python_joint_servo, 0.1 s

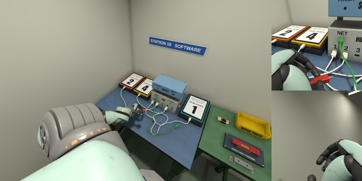R joints 14 49 -35 131 -6 -79 140, 473 -217 258, 77 34 -54, 61 -63 48, 14, tips 14 21 91, 14 58 91, 5 36 63. L joints -29 45 -3 122 10 -53 127, 329 414 76, 57 -31 -76, -46 -89 2, 1, tips 14 -28 90, 16 -47 92, 6 -38 53. Torso joints 336. Base. Head 55 42. Camera 60 70 672, 40 62 -68, 82 -57 -3
right.servo_j([0.245, 0.861, -0.617, 2.295, -0.101, -1.375, 2.437])
right.gripper.move(0.014)
right.move_thumb(0.014, 0.021, 0.091)
right.move_index(0.014, 0.058, 0.091)
right.move_middle(0.005, 0.036, 0.063)
left.servo_j([-0.503, 0.779, -0.050, 2.133, 0.181, -0.919, 2.211])
left.gripper.move(0.001)
left.move_thumb(0.014, -0.028, 0.090)
left.move_index(0.016, -0.047, 0.092)
left.move_middle(0.006, -0.038, 0.053)
torso.move(0.336)
base.move(0.000, 0.000, 0.000)
head.move(0.967, 0.725)

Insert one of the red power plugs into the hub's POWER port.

right.servo_j([0.245, 0.861, -0.617, 2.294, -0.102, -1.373, 2.438])
right.move_thumb(0.014, 0.021, 0.090)
right.move_middle(0.005, 0.037, 0.062)
left.servo_j([-0.398, 0.607, -0.068, 2.156, 0.152, -1.191, 2.281])
left.gripper.move(0.000)
left.move_thumb(0.017, -0.046, 0.080)
left.move_index(0.019, -0.030, 0.079)
head.move(0.966, 0.725)
